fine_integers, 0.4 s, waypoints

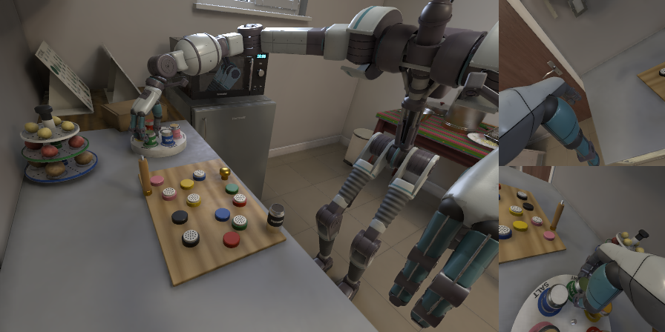R 778 -545 894, 0 0 -100, 90 43 0, 33, tips 22 30 153, 30 85 154, 6 81 155. L 721 318 1079, 0 0 -100, -100 0 0, 119, tips 22 14 152, 30 -130 154, 6 -130 154. Base. Camera 1030 312 1311, -56 -63 -53, -78 61 10
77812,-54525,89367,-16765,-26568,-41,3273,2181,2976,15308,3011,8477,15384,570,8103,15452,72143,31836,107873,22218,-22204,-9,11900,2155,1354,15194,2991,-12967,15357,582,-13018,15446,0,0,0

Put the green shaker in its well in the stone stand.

77775,-54547,89344,-16761,-26568,-32,3582,2171,2832,15211,3035,8688,15402,552,8330,15470,72133,31818,107884,22217,-22207,-12,11900,2155,1354,15194,2991,-12967,15357,582,-13018,15446,8,-12,1
